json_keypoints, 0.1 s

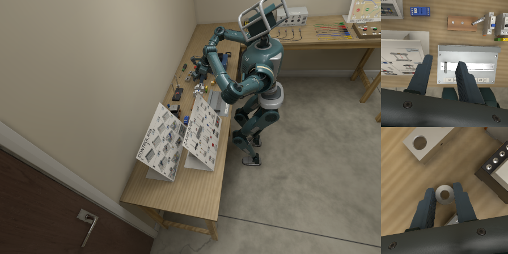R 547 -158 871, 40 -30 -86, -59 -80 0, 26. L 381 217 1160, 30 -6 -95, -19 -98 0, 35. Base. Camera 117 1189 1912, 26 -59 -76, -96 -22 -16
{"right": {"points": [498.6, -121.8, 975.2, 560.9, -139.0, 871.4, 533.4, -176.3, 871.5]}, "left": {"points": [344.7, 224.1, 1274.2, 375.8, 189.8, 1160.1, 386.2, 243.8, 1160.0]}, "base": [0.0, 0.0, 0.000]}

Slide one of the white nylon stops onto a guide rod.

{"right": {"points": [506.7, -120.1, 991.7, 564.9, -139.0, 888.0, 555.7, -156.9, 888.0]}, "left": {"points": [344.6, 224.0, 1273.8, 375.7, 189.7, 1159.8, 386.1, 243.7, 1159.6]}, "base": [0.0, 0.1, 0.000]}
